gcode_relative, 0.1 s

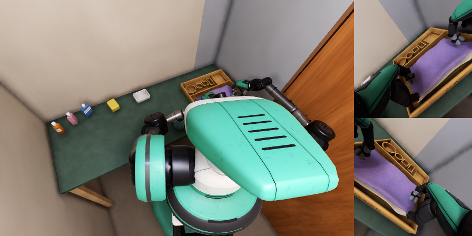R 567 -297 70, 4 -5 -100, 88 47 1, 26, tips 15 26 124, 23 68 125, 7 68 125, -10 40 66, -21 39 59. L 484 -112 70, 2 -7 -100, -96 -27 0, 26, tips 15 -26 124, 24 -68 125, 6 -67 125, -10 -41 66, -22 -40 59. Base. Camera -134 162 940, 52 -7 -85, -6 -100 4

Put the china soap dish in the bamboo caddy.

T1 G91 G1 X0.0 Y0.0 Z0.0 A0.0 B0.0 C0.0 S26.4
T2 G91 G1 X0.0 Y0.0 Z0.0 A0.0 B0.0 C0.0 S26.6
M100 (base) 0.5 0.6 0.3
